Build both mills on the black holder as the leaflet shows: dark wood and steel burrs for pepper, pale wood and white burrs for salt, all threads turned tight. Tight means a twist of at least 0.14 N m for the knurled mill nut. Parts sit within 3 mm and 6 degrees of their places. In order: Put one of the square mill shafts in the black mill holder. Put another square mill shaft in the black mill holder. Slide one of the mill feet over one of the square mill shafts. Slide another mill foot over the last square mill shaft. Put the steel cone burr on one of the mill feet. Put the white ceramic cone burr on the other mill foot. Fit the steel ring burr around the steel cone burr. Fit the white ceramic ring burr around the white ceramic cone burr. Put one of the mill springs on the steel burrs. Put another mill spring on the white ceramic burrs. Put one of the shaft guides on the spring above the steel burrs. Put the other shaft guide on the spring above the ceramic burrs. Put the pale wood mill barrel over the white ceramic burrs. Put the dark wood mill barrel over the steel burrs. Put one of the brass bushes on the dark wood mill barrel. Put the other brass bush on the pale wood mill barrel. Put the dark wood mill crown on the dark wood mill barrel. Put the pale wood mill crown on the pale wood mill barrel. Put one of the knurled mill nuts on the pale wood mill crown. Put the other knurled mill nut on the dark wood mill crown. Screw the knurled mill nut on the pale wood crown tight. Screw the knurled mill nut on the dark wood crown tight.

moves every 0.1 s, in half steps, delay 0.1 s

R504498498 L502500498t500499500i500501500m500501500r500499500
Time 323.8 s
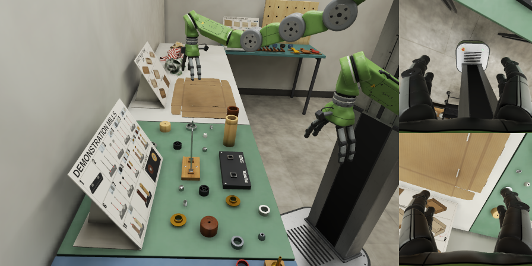C531 R490616591500600500538500407126t518426647i518574647m482574647r482426647e559563556 L606616431500600500462500593126t518574647i518426647m482426647r482574647e678580430

R502500504506498501500t500506500i500494500m500494500r500506500 L501502488496496500500t500494500i500506500m500506500r500494500
R501504510512496501500t500512500i500489500m500489500r500511500 L495506472490490503500t500488500i500512500m500512500r500488500
R498508514520494502500t500511500i500489500m500489500r500511500 L492508461487484505500t500489500i500511500m500511500r500489500
R492510519526492503500t500509499i500490499m500490499r500510499e501514490 L487508453483482506500t500491500i500511500m500511500r500489500e486526501
R490510521530490503500t500506500i500489500m500489500r500511500e504524477 L484508443481480506500t500494500i500511500m500511500r500489500
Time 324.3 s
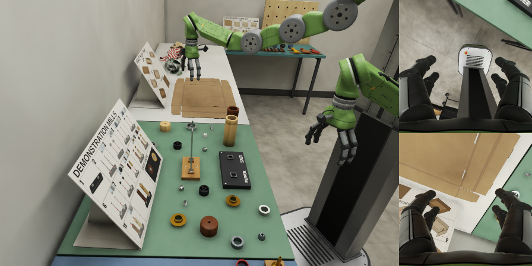C531 R490618594499599511541510409108t518438647i518562647m482562647r482438647e559565555 L604617425498600493455506589107t518561647i518439647m482439647r482561647e678581430

R486506522535488504500t500505500i500489500m500489500r500511500 L479506436477476509500t500495500i500511500m500511500r500489500
R484504522537486506500t500505500i500488500m500488500r500512500 L480506430475474511500t500495500i500511500m500511500r500489500
R482496520537486506500t500507500i500489500m500489500r500511500 L480502426473472513500t500493500i500511500m500511500r500489500
R484494516537486506500t500508500i500489500m500489500r500511500 L480500426473474513500t500492500i500511500m500511500r500489500e486518499
R481490512537486506500t500508500i500488500m500488500r500512500e506524483 L480498426473474515500t500491500i500511500m500511500r500489500e484520500
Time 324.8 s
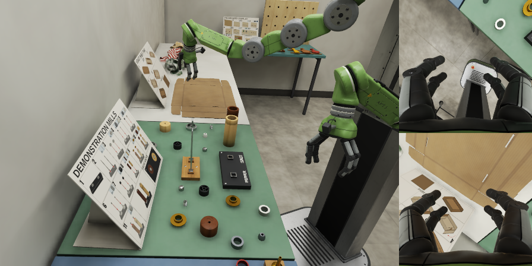C531 R485619600492592540550538422080t518448647i518545647m482545647r482455647e561572548 L598619407494596471435518574080t518551647i518456647m482456647r482544647e673588431

R481484508535484506500t500509500i500488500m500488500r500512500 L480494428473474515500t500491500i500512500m500512500r500488500
R479480506535484508500t500509500i500488500m500488500r500512500 L480490426472474517500t500491500i500512500m500512500r500488500
R478478500535484508500t500509500i500488500m500488500r500512500 L482488427472476517500t500492500i500512500m500512500r500488500
R478472498535482508500t500511500i500487500m500487500r500513500 L482486427472478519500t500489500i500513500m500513500r500487500
R477468492535482510500t500512500i500494500m500494500r500506500 L482484427474478519500t500488500i500506500m500506500r500494500
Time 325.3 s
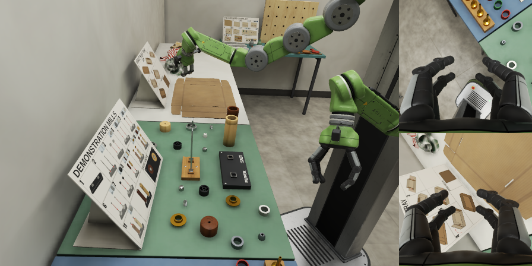C531 R478614603480574564556562446048t518463647i518527647m482527647r482473647e564579542 L592617387491585448417523551048t518537647i518473647m482473647r482527647e668594430

R479466488533482511500t500512500i500495500m500495500r500505500 L482480427474478521500t500487500i500505500m500505500r500495500
R476462482533480511500t500509500i500499500m500499500r500502500 L482476429472480521500t500497499i500503499m500503499r500497499
R478460478533480509500t500506498i500487496m500487496r500513496 L482474429472482523500t500493498i500514496m500514496r500486496
R477458472533480509500t500502500i500499500m500499500r500501500 L483472431472482523500t500496500i500501500m500501500r500499500
R478458468531480511500t500504499i500496499m500496499r500504499 L485468431473484525500
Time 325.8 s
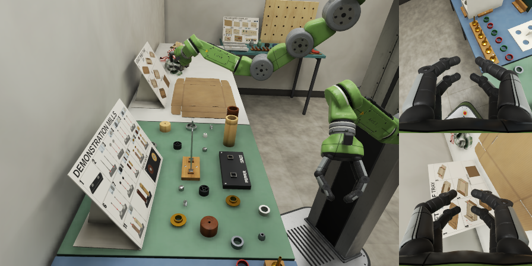C531 R471604599462551577557579477021t518478646i518515645m482515645r482485645e568587535 L587611368489569428406516530022t518523646i518485645m482485645r482515645e663599429

R480458462531478511500t500511497i500489496m500489496r500511496 L483466433473486525500t500499500i500498501m500498501r500502501
R482454460531478511500t500500501i500502500m500502500r500498500 L483464433473486527500t500498500i500498500m500498500r500502500
R481452454531478511500t500498502i500507502m500507502r500493502 L481462436473488527500
R482452448529478509500t500496502 L481460436473490527500i500498500m500498500
R484454441529476509500 L479458438471492529500
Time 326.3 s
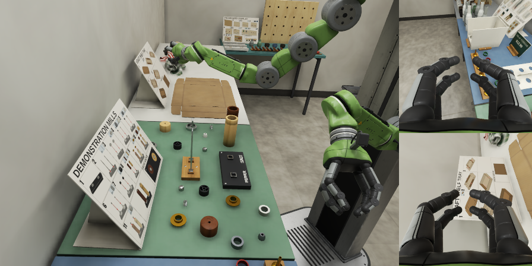C531 R464592589443525578551585510020t518481647i518517646m482517646r482483646e574593530 L582601350487547413401500515022t518520646i518481646m482481646r482519646e658602427

R485452439529476509500 L479456440471494529500
R489456433529476509500 L478454442473496529500
R492456428529474509500 L476452444473500529500
R494458424529474509500 L476450446473502531500
R498458422529474509500 L474450448473504531500
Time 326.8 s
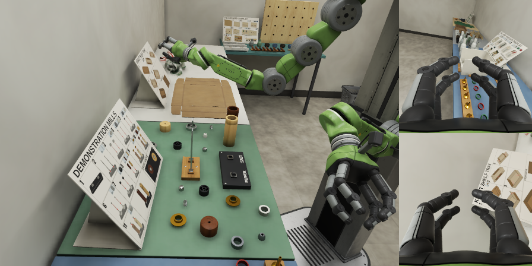C531 R460580571426501567539582542023t518481647i518520647m482520647r482481647e580598525 L575589334482521404403478513023t518519646i518481646m482481646r482519646e653604424

R499460418529474509500 L470450449475508531500
R503462415527472507500 L468452449475512529500
R505464413527472507500 L465452453477514529500
R509466411527472507500 L463454456479518528500
R511472414525474505500 L461456458481522528500
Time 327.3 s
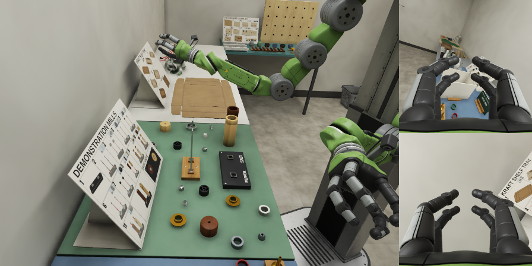C531 R459570548413482545521570569023t518481647i518520647m482520647r482481647e587603521 L566575321473494404413458527023t518519646i518480646m482480646r482519646e647604419

R514476422523476504500 L459460458483526526500
R515480432521480504500 L458466462486528524500
R514484444517482504500 L460472466490530521500
R510492463510488503500 L465480472494526515500
L474486479495522511500
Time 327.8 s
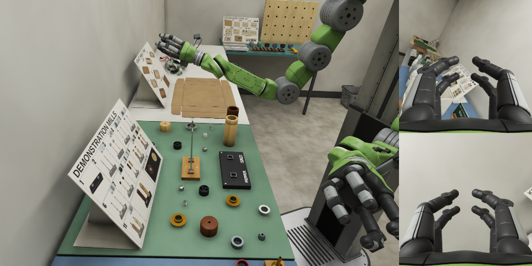C531 R462565529407472524505556582023t518481647i518520647m482520647r482481647e593606519 L555566311456475414432446551023t518519646i518480646m482480646r482519646e642603411

R502498498 L485494490499514506500
hold
hold
L502498502500502500500
L502498500
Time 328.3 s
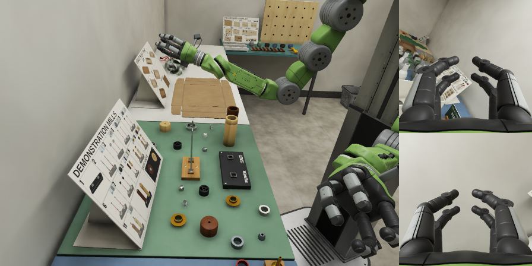C531 R462565528407472523504556583023t518481647i518520647m482520647r482481647e594606519 L551565309450472418438445556023t518519646i518480646m482480646r482519646e640602408

hold
hold
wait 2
R504496502 L504496504
hold
L504496502
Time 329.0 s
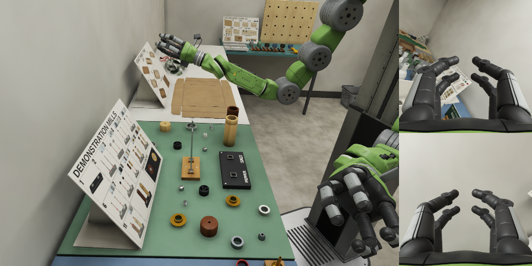C531 R462564528407472523504556583023t518481647i518520647m482520647r482481647e594606519 L551564309449472418439445557023t518519646i518480646m482480646r482519646e640602408

hold
R502498502
B500501499
B497505490
B493512474
B489520456
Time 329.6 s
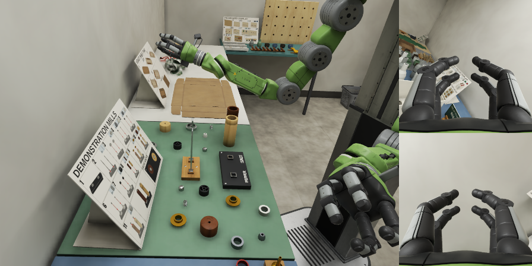C531 R463565530407472524505556583023t518481647i518520647m482520647r482481647e595606519 L550564310448472419439445557023t518519646i518480646m482480646r482519646e640602408

B486526443
B484531434
B483533431
B484531433
B486527441
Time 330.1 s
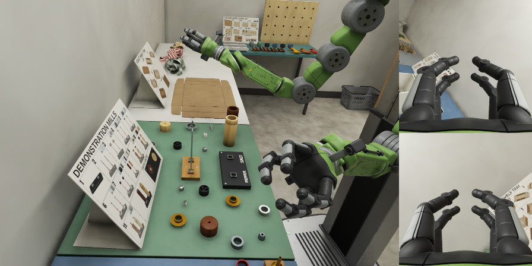C531 R489564560414472543521556580023t518481647i518520647m482520647r482481647e615606522 L529564326433472431452445568023t518519646i518480646m482480646r482519646e637602404

R498502502500500498500 B489522452
B493515468
R500500504
hold
hold
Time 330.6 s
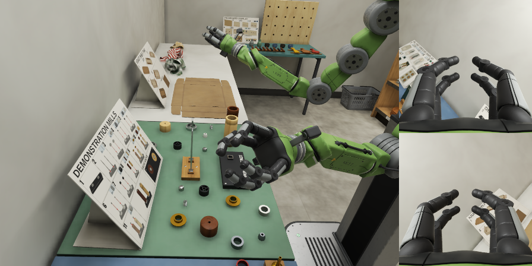C531 R510564577421472555533555576023t518481647i518520647m482520647r482481647e629606522 L515564340424472442463445575023t518519646i518480646m482480646r482519646e633602402

hold
hold
hold
hold
hold
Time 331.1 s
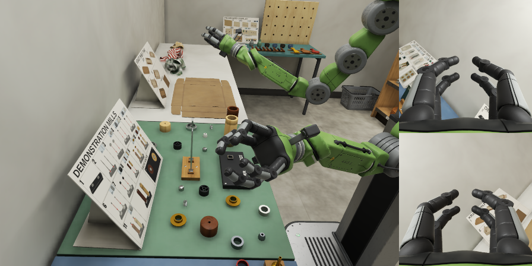C531 R509564578421472555533556576023t518481647i518520647m482520647r482481647e629606522 L515564341424472442463445575023t518519646i518480646m482480646r482519646e634602402

hold
hold
hold
R504500500 L504500500
R504508500e498510500 L504510500e498512500
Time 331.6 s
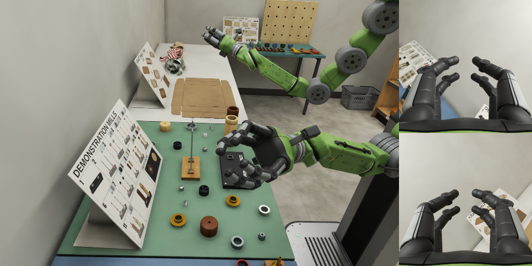C531 R509564577421472555533556576023t518481647i518520647m482520647r482481647e629606522 L515564341424472442463445575023t518519646i518480646m482480646r482519646e633602402

R504522500e498524500 L504522500e498524500
R502536500e498536500 L502536500e498536500
R500546500e498540500 L500546500e498542500
R500550500e500542500 L502550500e498546500
R502546500e500542500 L502548500e500544500
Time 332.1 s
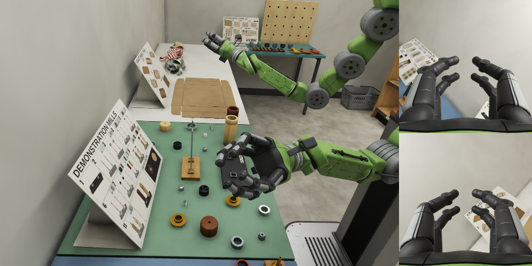C531 R509572577421472555533556576023t518481647i518520647m482520647r482481647e629613522 L515572341424472442463445575023t518519646i518480646m482480646r482519646e634609402

R504540500e498542500 L504542500e498542500
R504540500e498544500 L504542500e498542500
R504540502e498544500 L504540500e498544500
R502540502e498542500 L502540500e496544498
R502542500e498542500 L502540500e496542500
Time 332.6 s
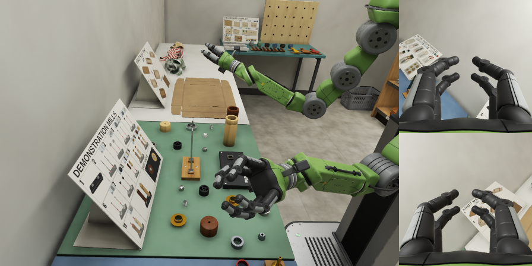C531 R509584577421472555533556576023t518481647i518520647m482520647r482481647e630624522 L516584341424472442463445575023t518519646i518480646m482480646r482519646e634621402

R502540500e498542500 L502540502e498542500
R502538500e498542500 L502540502e498542500
R504538500e498542500 L502538500e496542498
R504542500e498542500 L502542500e498542498
R502542500e498542500 L502542500e498542500
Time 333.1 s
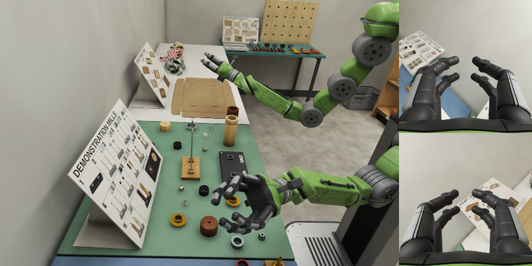C531 R509595577421472555533556576023t518481647i518520647m482520647r482481647e630635522 L515595341424472442463445575023t518519646i518480646m482480646r482519646e634632402

R502538500e496542500 L502540500e498542500
R502530500e494542501 L502530500e496540498
R502518500e494530501 L504518500e496528498
hold
hold
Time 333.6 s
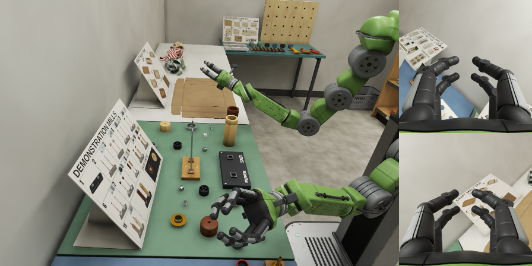C531 R509604577421472555533556576023t518481647i518520647m482520647r482481647e629646522 L515604341424472442463445575023t518519646i518480646m482480646r482519646e633642402

L502498500
hold
hold
R499494490504494502500 L497494512496506502500
R495484476507488505500 L491486529492514503500
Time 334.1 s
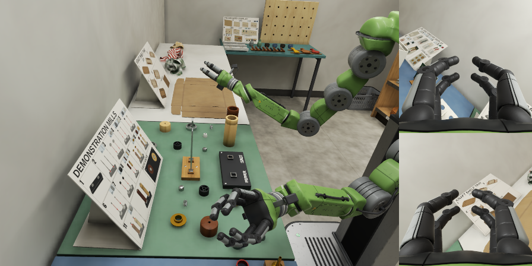C531 R509604577421472555533556576023t518481647i518520647m482520647r482481647e629646522 L515604341424472442463445575023t518519646i518480646m482480646r482519646e633642402

R492474461511482509500 L485478546488522505500
R488466447515476510500 L480474560485530506500
R487466437519470510500 L479474571483534506500
R489468431519468510500 L480478575482536504500
R492472428519468510500 L482482578482538504500
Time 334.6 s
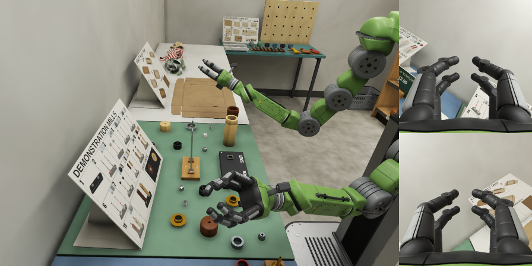C531 R506598566415462536515548586023t518481647i518520647m482520647r482481647e630646522 L510599354415464462482453586023t518519646i518480646m482480646r482519646e634643402

R496476426519466508500 L486488580484538502500
R498482426519466506500 L493496581484538498500
R502488423518468502500 L498502577483536494500
R503498417518472496500e500502500 L510508557482526482500e518470502
R503514411517478488500e502504498 L520514534481514472500e531456507
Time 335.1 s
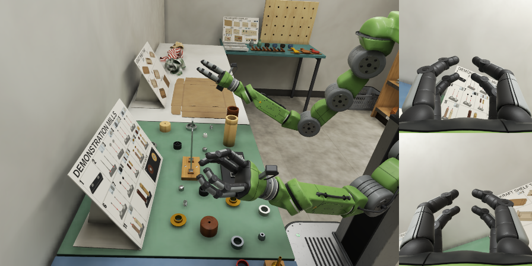C531 R504593545412453505487534593023t518481647i518520647m482520647r482481647e630646522 L506597376408461496511466593023t518519646i518480646m482480646r482519646e635641403

R504528409514488478500e503504494 L524518522482506466500e535452508
R504538405513496470500 L524518518482504464500
R504542405513500468500 L524520516482502464500
R504542405513500468500 L524520516482502464500
R502544407513502466500 L522520516484502462500
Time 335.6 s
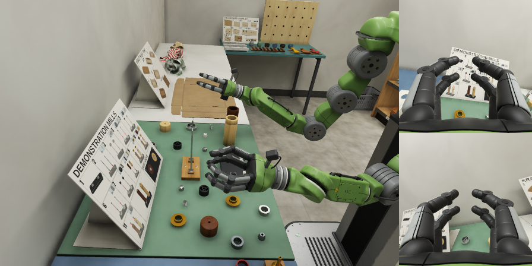C531 R504601520404472490483525595023t518481647i518520647m482520647r482481647e635648516 L511603383401490507509478597023t518519646i518480646m482480646r482519646e643630405

R502544407513502466500 L522518518484502462500
R502542407511502469500 L522518518482502464500
R502542405511500469500 L522518518482502464500e496478502
R500542405513500466500e492492485 L522518518484502465500e488486501
R500542405513502466500e486492481 L520516516484502467500e484490500
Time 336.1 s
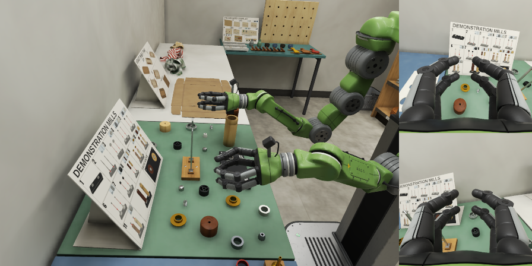C531 R504614495400502490491518598023t518481647i518520647m482520647r482481647e635647509 L517609387403524507505491599023t518519646i518480646m482480646r482519646e646622407

R502544405513502466500e484494480 L515514512487502473500e482494500
R500540405513500466500e482492478 L511506509492502481500e484494500
R500544405513500466500 L507502505
R500542405513502466500 L504500504498500496500
R500540409513502466500
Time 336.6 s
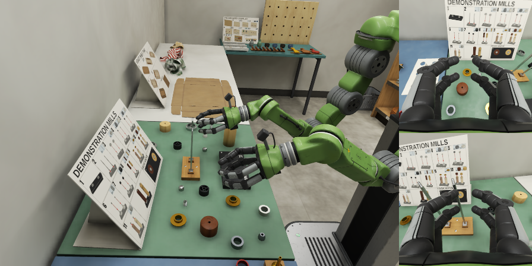C531 R504626471405531493496508600023t518481647i518520647m482520647r482481647e628643499 L520613390410543505505500600023t518519646i518480646m482480646r482519646e643620407

R501536417511500471500
R501528436508500477500
R501520456504500483500
R502508480
hold
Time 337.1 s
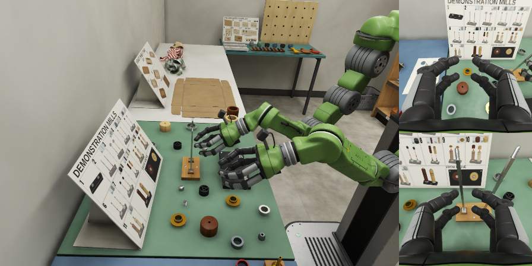C531 R504636451414552498498500600023t518481647i518520647m482520647r482481647e619635487 L520613390410544505505500600023t518519646i518480646m482480646r482519646e643620407

R502498502
R502498502
R502500502
R502510500
R502520498
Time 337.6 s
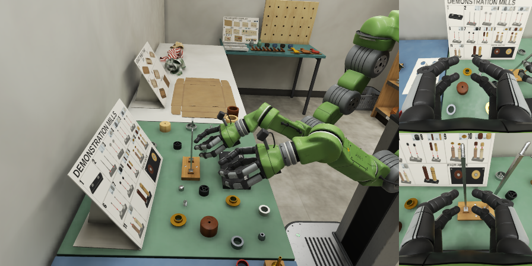C531 R504636451415553498498500600023t518481647i518520647m482520647r482481647e619634487 L520613390410544505505500600023t518519646i518480646m482480646r482519646e643620407

R492520497
R480514498
R472510501500500500500
R472510503
R476506503
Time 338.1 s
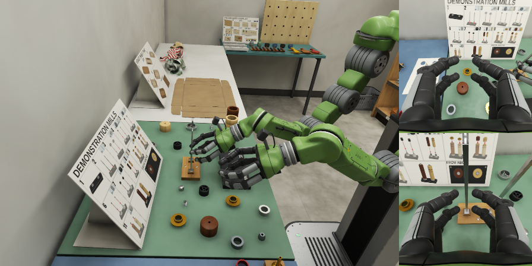C531 R500641450415553498498500600023t518481647i518520647m482520647r482481647e617634487 L520613390410544505505500600023t518519646i518480646m482480646r482519646e643620407

R480506502
R488502501
hold
hold
Rt500503500i500497500m500497500r500503500
Rt500505500i500495500m500495500r500505500
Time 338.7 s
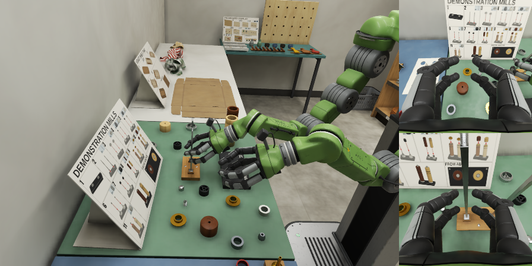C531 R496643450415553498498500600023t518481647i518520647m482520647r482481647e614631486 L520613390410544505505500600023t518519646i518480646m482480646r482519646e643620407

Rt500505500i500495500m500495500r500505500
Rt500505500i500495500m500495500r500505500
Rt500505500i500495500m500495500r500505500
Rt500505500i500495500m500495500r500505500
Rt500505500i500495500m500495500r500505500
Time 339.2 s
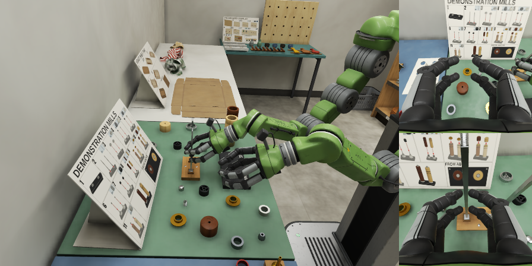C531 R496643450415553498498500600008t518489647i518512647m482512647r482488647e614631486 L520613390410544505505500600023t518519646i518480646m482480646r482519646e643620407

Rt500505500i500495500m500495500r500505500
Rt500505500i500495500m500497500r500506500
Rt500502499i500496498m500495498r500505498
Rt500510494i500485492m500483491r500516491
Rt500504497i500493496m500491495r500508495
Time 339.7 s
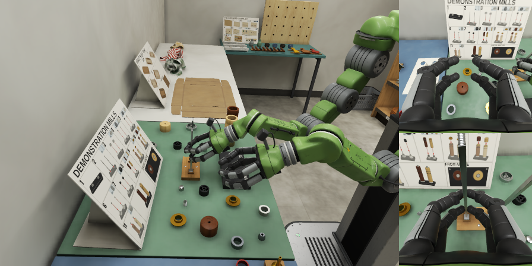C531 R496642450415553498498500600000t518494647i518507647m482510647r482492647e614631486 L520613390410544505505500600023t518519646i518480646m482480646r482519646e643620407

Rt500502499i500497499m500494498r500505498
R502496502t500501499i500498499m500495498r500505498
R502486502
R502476502
R502466502
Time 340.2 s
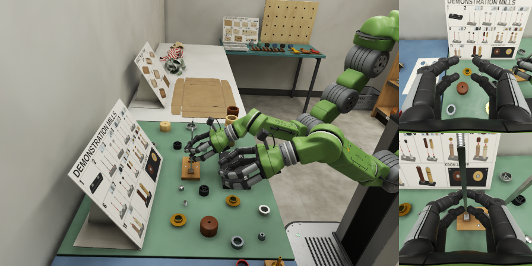C531 R496641450415553498498500600000t518494646i518507646m482509647r482491647e614631486 L520613390410544505505500600023t518519646i518480646m482480646r482519646e643620407

R508464501
R534472496
R566488493
R589496488i500497499
R599498487
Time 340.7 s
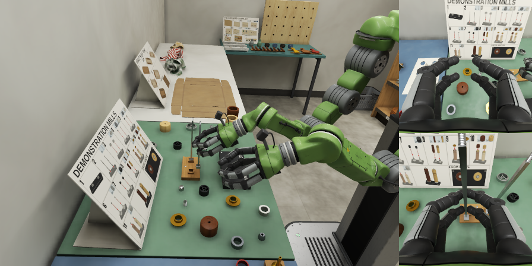C531 R505635449415553498498500600000t518494646i518507646m482509647r482491647e617633486 L520613390410544505505500600023t518519646i518480646m482480646r482519646e643620407

R599500489
R593502490
R572504492
R548502495
R526500499
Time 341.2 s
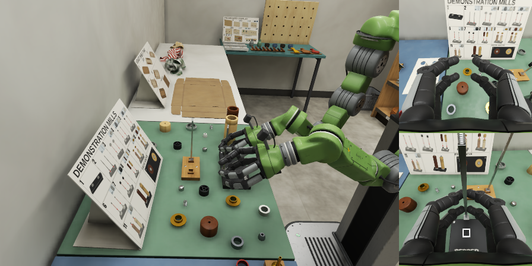C531 R527636446415553498498500600000t518494646i518507646m482509647r482491647e632641488 L520613390410544505505500600023t518519646i518480646m482480646r482519646e643620407

hold
hold
hold
hold
hold
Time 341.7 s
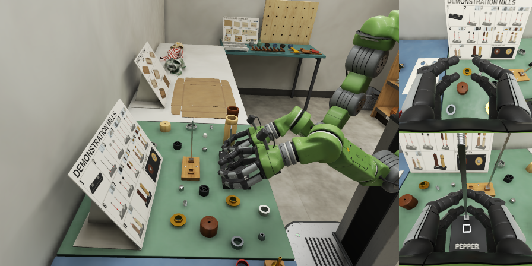C531 R529636445415553498498500600000t518494646i518507646m482509647r482491647e634641489 L520613390410544505505500600023t518519646i518480646m482480646r482519646e643620407

hold
R502500498506500495500
R502502496509500491500
R503504492512502485500
R503506488518504480500
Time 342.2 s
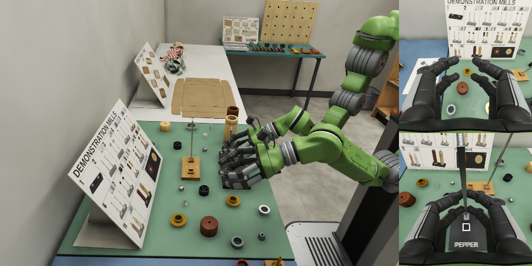C531 R529636445418557501498496600000t518494646i518507646m482509647r482491647e632640487 L520613390410544505505500600023t518519646i518480646m482480646r482519646e643620407

R502506486522504478500
R502508486522504476500
R503506488522502476500
R503504490520502478500
R503504492514502484500
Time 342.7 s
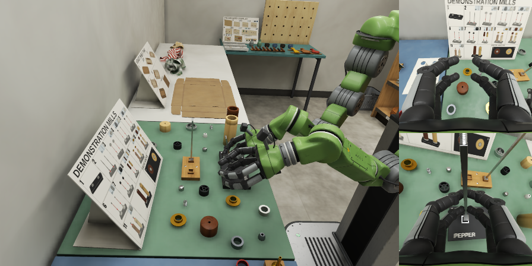C531 R529639441431571515498477597000t518494646i518507646m482509647r482491647e624632478 L520613390410544505505500600023t518519646i518480646m482480646r482519646e643620407

R503504494511502489500
R502506498505502493500
R500506500
R498506502
R496502500
